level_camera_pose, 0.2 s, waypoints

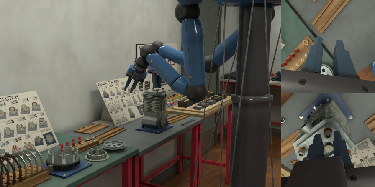R 96 300 2054, 0 100 0, -86 0 -51, 21. L -62 283 1835, -43 85 30, 90 42 9, 22. Base. Camera 1349, 0 17 99, 100 0 0
R524575764500600500414500449021 L485571709457585530590542509022 B500500500

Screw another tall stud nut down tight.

R524576763500600500406500466021
